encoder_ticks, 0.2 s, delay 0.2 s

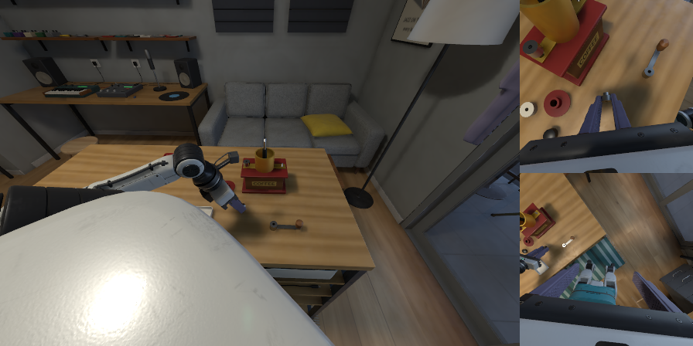R joints 154 10 -116 76 -28 99 -125, 370 -40 435, 0 0 -100, 0 -100 0, 128. L joints -40 52 34 141 57 -81 16, 322 373 34, 39 -7 -92, -14 -99 1, 22. Torso joints 392. Base. Head 47 42. Camera 127 61 508, 51 54 -67, 73 -68 0
3795,2159,723,2909,1727,3175,631,128,1591,2639,2440,3651,2697,1123,2226,22,392,0,0,2048,2583,2525

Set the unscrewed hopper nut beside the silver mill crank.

3795,2159,724,2909,1727,3175,631,128,1882,2906,2155,3563,2862,1009,2601,0,392,0,0,2048,2583,2525
